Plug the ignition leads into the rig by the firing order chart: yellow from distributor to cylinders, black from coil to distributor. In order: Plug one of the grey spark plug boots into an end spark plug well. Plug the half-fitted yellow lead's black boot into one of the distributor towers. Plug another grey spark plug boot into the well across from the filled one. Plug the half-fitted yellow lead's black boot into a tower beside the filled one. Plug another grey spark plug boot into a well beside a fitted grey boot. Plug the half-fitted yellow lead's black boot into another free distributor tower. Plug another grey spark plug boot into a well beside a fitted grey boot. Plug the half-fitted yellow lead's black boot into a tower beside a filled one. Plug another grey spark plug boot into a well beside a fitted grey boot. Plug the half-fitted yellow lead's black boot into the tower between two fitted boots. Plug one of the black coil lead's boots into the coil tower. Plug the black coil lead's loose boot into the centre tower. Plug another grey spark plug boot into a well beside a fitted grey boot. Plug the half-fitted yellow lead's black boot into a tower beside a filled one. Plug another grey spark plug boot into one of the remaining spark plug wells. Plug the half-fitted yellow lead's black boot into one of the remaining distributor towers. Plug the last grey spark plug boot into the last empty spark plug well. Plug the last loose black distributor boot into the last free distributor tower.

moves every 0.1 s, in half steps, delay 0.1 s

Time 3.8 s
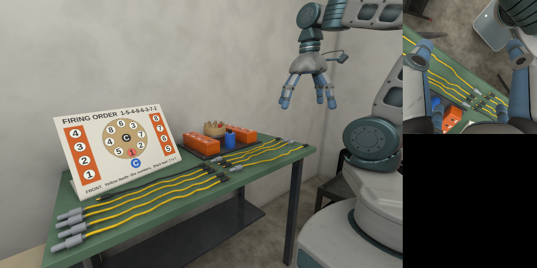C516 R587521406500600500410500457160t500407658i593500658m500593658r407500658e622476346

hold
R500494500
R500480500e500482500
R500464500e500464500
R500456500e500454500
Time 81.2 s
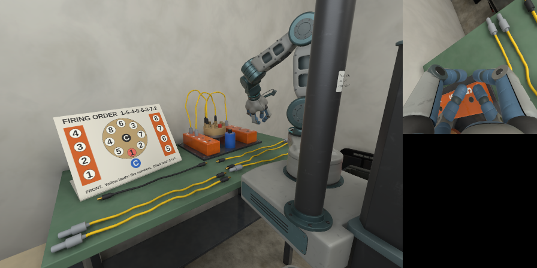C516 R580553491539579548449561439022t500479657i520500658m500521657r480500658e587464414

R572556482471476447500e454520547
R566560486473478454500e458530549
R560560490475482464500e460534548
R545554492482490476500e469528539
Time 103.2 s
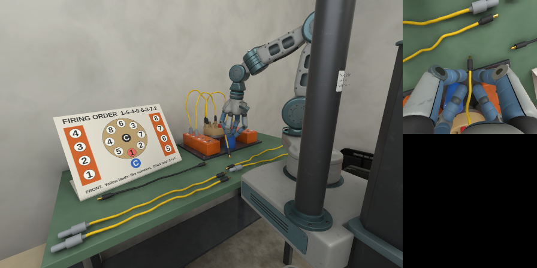C516 R532557449489599510415485550022t500480657i520500657m500521657r479500657e594464406

R500500500
R500502500r499500500
R498516504497496501500t500504498i494500497m500494497r505500498
R497530507497494503500t500501500i499500500m500499500r501500500
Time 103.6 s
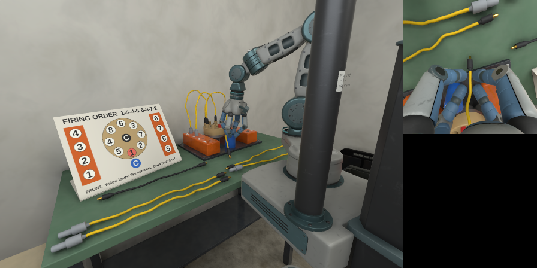C516 R531558449489599510415485550022t500480657i520500657m500521657r479500657e594464407

R495540511494492504500t500505498i492500497m500492497r507500497
R495542511494490504500t500510496i485500493m500485493r515500493
R495544511496490505500t500514492i479500488m500479488r521500488
R495544511496492505500t500496502i507500503m500506503r495500503
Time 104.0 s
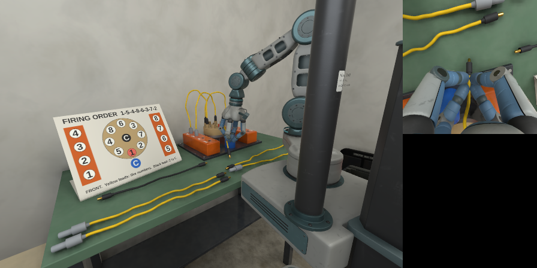C516 R530566451486599505412486545005t500487654i511500653m500511653r489500653e589463410

R497540512497492503500r491500505
R498534510497492503500t500497504i504500504m500504504r496500505
R497520505m500500502
Rt500504501i497500501m500497501r503500501
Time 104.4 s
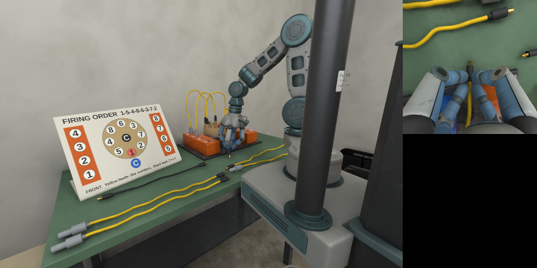C516 R529574453484599501410485541015t500483657i517500657m500517657r483500657e583464416

Rt500505500i496500500m500496500r505500500
Rt500506500i496500501m500495500r506500500
Rt500506499i495500500m500494499r507500499
Rt500506500i495500500m500493499r503500499
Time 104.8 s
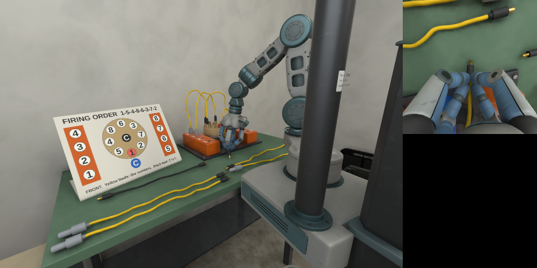C516 R529574453484599501410485541008t500489658i513500658m500515659r485500659e582464417

Rt500506499i494500499m500492498
Rt500507499i493500499m500496498
Rt500508499i492500499r503500498
Rt500508498i491500498m500497498
